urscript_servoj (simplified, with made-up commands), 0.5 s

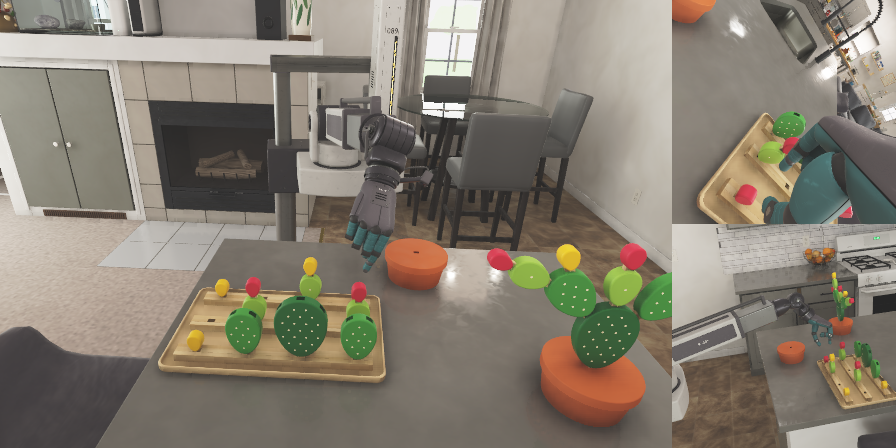R joints -2 100 132 -21 -66 10, 757 -36 117, -4 -25 -97, 98 -18 1, 15, tips 15 23 122, 15 72 123, 6 35 82, -8 31 78, -18 32 69. Torso joints 625. Base. Camera 1416 -187 507, -89 12 -43, 13 99 2
servoj([-0.0314, 1.7408, 0.132, -0.3647, -1.1455, 0.1730])
rq_move(215)
set_thumb([0.015, 0.023, 0.122])
set_index([0.015, 0.072, 0.123])
set_middle([0.006, 0.035, 0.082])
set_ring([-0.008, 0.031, 0.078])
set_little([-0.018, 0.032, 0.069])
set_torso([0.625])
set_base([0.000, 0.000, 0.0000])

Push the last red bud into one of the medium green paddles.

servoj([-0.0346, 1.7164, 0.132, -0.3662, -1.1278, 0.1801])
rq_move(214)
set_thumb([0.015, 0.024, 0.122])
set_index([0.015, 0.070, 0.123])
set_middle([0.006, 0.036, 0.087])
set_little([-0.018, 0.033, 0.070])
set_base([0.000, 0.000, 0.0002])
